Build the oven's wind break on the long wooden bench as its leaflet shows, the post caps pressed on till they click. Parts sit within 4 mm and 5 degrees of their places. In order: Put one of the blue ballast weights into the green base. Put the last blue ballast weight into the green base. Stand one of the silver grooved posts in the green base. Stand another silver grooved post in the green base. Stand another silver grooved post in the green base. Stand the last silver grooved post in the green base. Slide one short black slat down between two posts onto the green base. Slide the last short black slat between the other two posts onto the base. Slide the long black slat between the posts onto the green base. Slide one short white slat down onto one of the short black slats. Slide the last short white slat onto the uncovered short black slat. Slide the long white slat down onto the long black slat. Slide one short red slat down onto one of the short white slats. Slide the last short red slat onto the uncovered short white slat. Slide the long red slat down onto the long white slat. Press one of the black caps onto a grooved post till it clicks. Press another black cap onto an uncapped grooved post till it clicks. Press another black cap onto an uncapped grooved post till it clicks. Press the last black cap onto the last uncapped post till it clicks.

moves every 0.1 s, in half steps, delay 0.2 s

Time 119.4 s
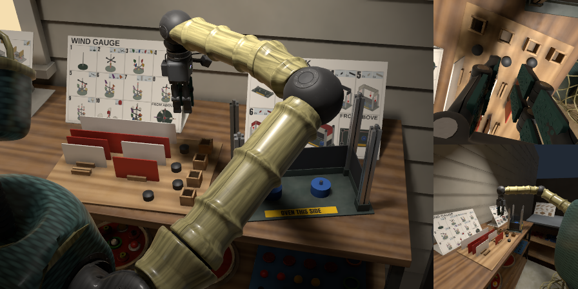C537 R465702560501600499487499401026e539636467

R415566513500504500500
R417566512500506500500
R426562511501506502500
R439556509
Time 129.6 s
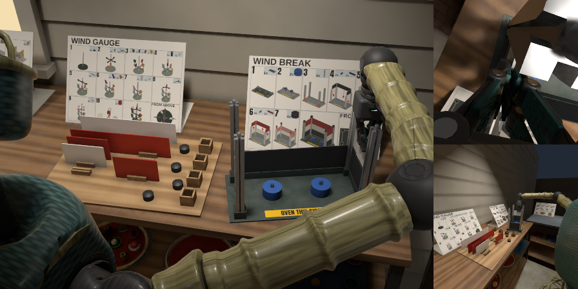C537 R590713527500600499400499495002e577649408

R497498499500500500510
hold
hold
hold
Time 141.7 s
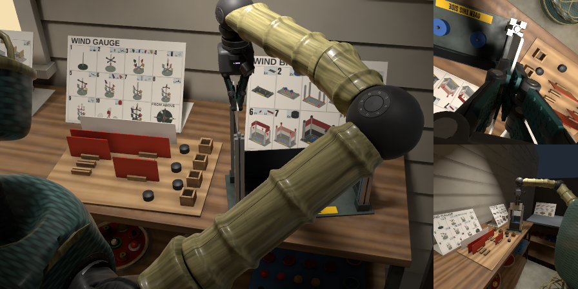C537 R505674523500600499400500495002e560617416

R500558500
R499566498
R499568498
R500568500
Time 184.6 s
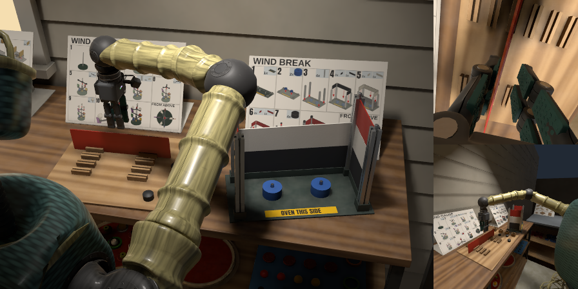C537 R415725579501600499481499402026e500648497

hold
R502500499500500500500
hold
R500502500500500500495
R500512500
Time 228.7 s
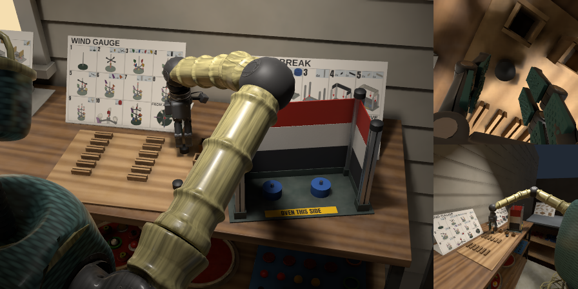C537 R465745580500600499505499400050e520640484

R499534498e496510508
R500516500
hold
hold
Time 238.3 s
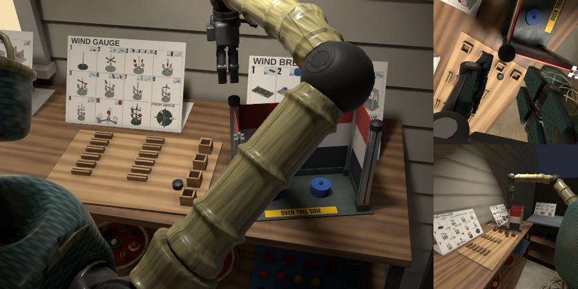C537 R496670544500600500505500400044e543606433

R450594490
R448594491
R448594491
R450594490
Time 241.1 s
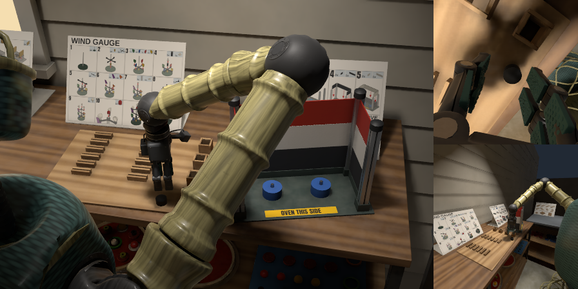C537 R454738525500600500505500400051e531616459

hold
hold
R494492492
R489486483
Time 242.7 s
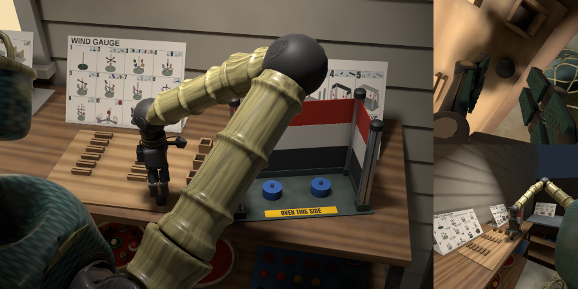C537 R452741521500600500505499400051e530616460

R498544501
R500532500
R500518500e491502508
hold
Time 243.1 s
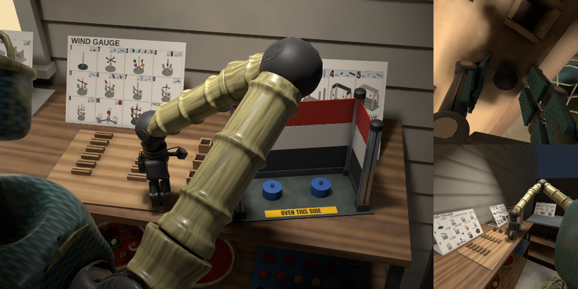C537 R452751521500600499505499400051e529620465

hold
R500498500500500500460
R502500499500500500460
R500500500500500500460
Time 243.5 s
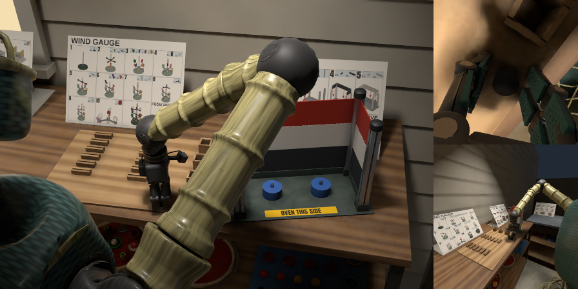C537 R451752521500600500505500400050e528620465

R500500500500500500490
R500500500500500500490
R500500500500500500490
hold
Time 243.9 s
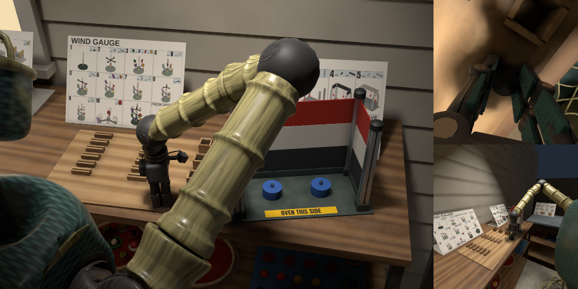C537 R452752521500600500505500400029e528620465

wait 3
R500488500
R503472498
R516448494
R532428491
R547416488
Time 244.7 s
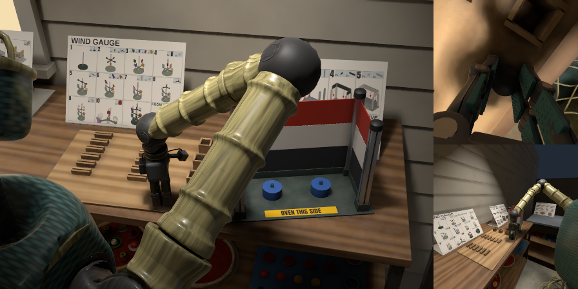C537 R452748521500600500505500400029e530617461

R558410486
R559408484
R559408484
R560408486499500498500
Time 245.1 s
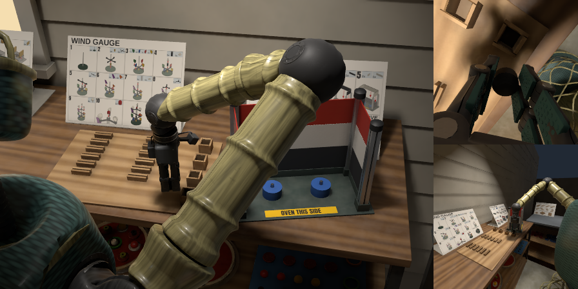C537 R463730518500600500505500400029e541612444

R559408487e527478422
R558410486e524480424
R559408484
R560408486
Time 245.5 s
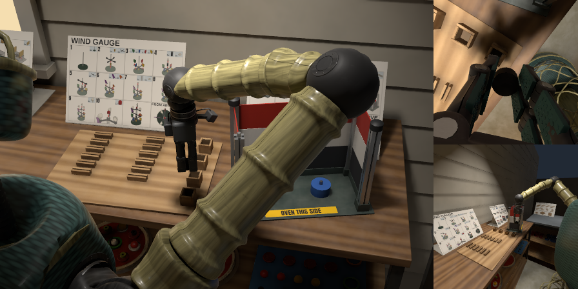C537 R477708515500600500505500400029e548608426

R560408486
R558410486
R559408487
R560408486
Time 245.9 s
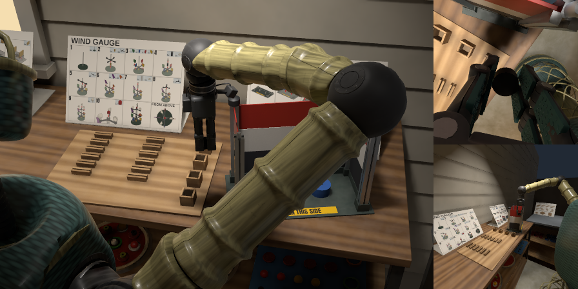C537 R488691512500600500505500400029e553607411

R560412486
R556434487
R548462489
R530494494
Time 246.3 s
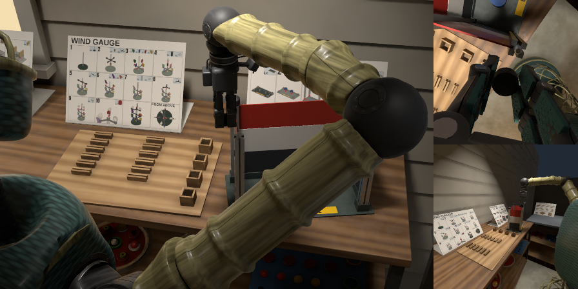C537 R503670508500600500505500400029e556607400

R512516499
R501518502
hold
hold
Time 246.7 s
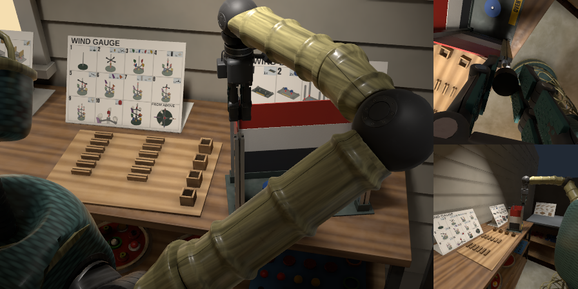C537 R507671507500600499505499400029e557608398

hold
R498512501
R498526501
R498540501
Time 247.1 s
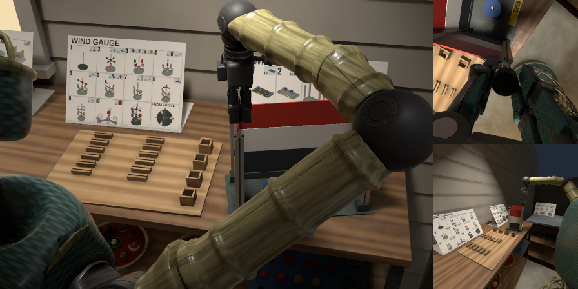C537 R507672508500600500505500400029e557608398

R500544500
R501536502
R500524500
R498516501
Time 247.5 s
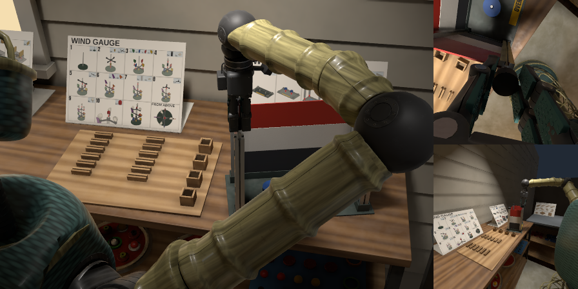C537 R507680508500600499505499400029e559611400

R498514501
R498508501
hold
hold
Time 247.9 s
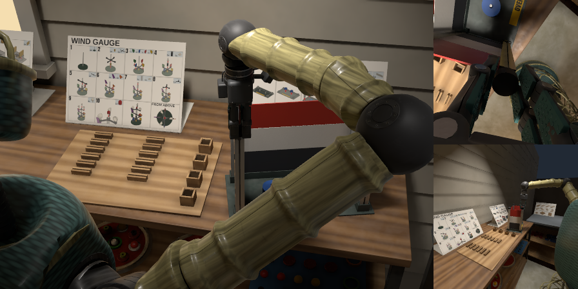C537 R507684508500600499505499400029e560612401

R499506498
R499514498
R499520498
R499520498
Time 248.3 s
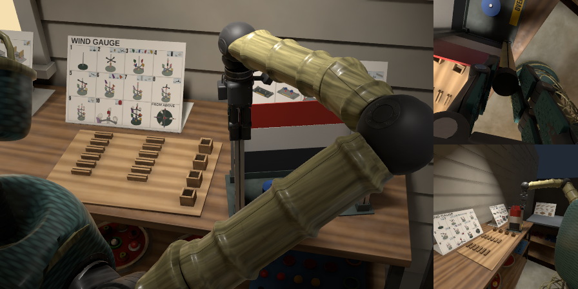C537 R507685508500600500505500400029e560612401

R500528500
R501532502
R501530502
hold
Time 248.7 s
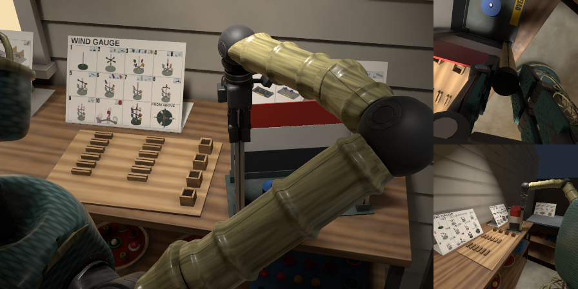C537 R506686508500600500505500400028e560613401

R502522499
R502516499
R502508499
R500502500
R500500500
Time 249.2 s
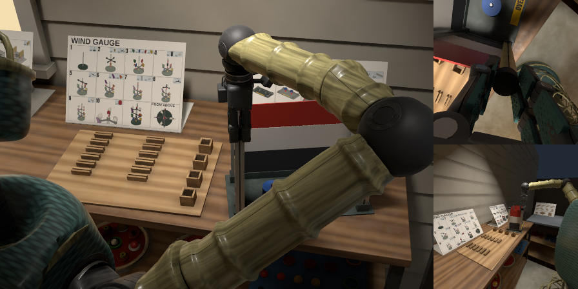C537 R507686507500600500505500400028e560613400

hold
hold
R499500498499500498519
hold
hold
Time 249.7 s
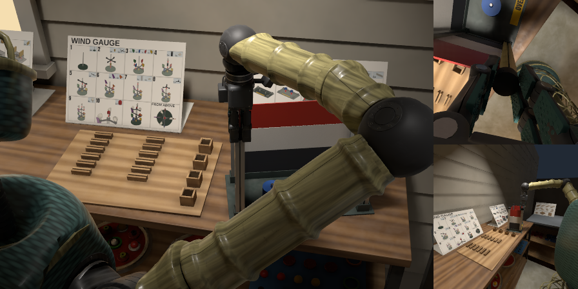C537 R507686507500600500505500400029e560613400

hold
hold
hold
R498490501
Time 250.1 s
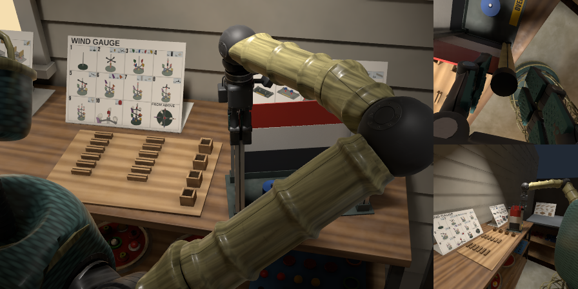C537 R507686507500600500505500400047e560612400

R498476501
R498452501
R499432498500500500540
R499414498500500500540e480470484
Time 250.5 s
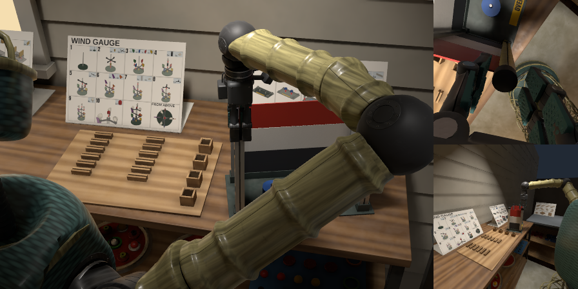C537 R507681508500600500505500400047e559611400

R499406498500500500540
R498408501500500500537
R498424501
R501446502
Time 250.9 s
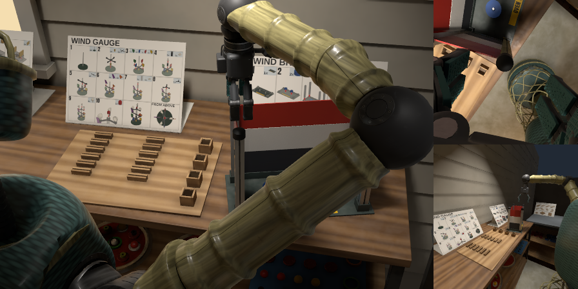C537 R506662507500600500505500400104e555605397

R500466500
hold
R498496501
hold
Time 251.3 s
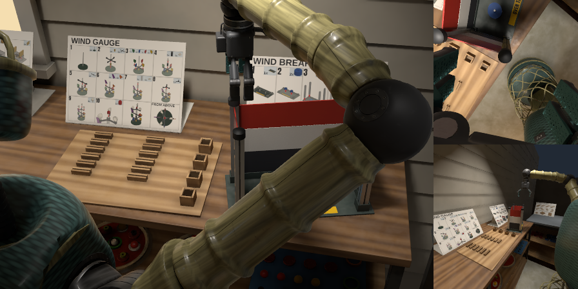C537 R507653507500600500505500400112e553603396

hold
hold
hold
hold
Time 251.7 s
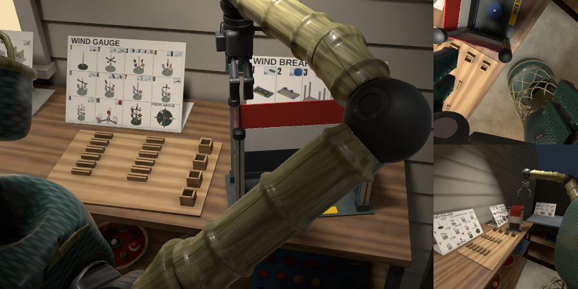C537 R507653507500600500505500400112e553603396

hold
hold
hold
hold
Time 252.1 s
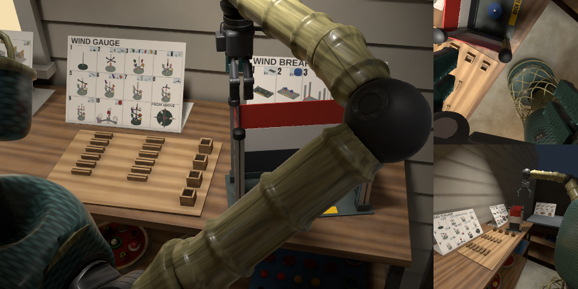C537 R507653507500600500505500400112e553603396

done
